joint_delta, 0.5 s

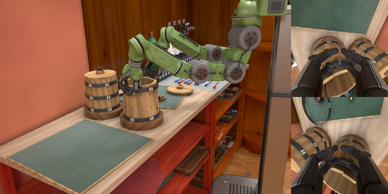R joints -42 21 66 35 33 -125 -91, 560 169 210, 39 10 -91, -92 14 -38, 5, tips 18 -10 147, 18 11 147, -18 10 147, -18 -11 147. L joints 32 20 63 41 83 -148 -150, 594 409 211, 33 -22 -92, 92 -13 37, 5, tips 19 10 146, 18 -10 147, -18 -10 147, -18 11 147. Torso joints 712. Base. Camera 88 1606 643, 31 -89 -34, -95 -32 -5

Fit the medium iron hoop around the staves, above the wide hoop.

R497512477508473531476501t500500500i500500501m500498499r500499501 L501502471526488538472499t500500499i500500499m500500500r500498499 B500500500
